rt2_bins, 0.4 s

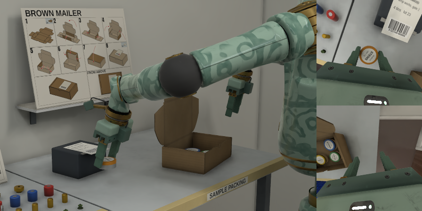R 367 -268 929, 21 -2 -98, -7 -100 0, 60. L 570 262 872, 30 -2 -95, -10 -100 -1, 50. Base. Camera -103 1425 1280, 40 -90 -19, -91 -41 1

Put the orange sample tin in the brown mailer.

0 128 128 128 128 128 128 115 75 87 144 128 127 130 161 128 128 128
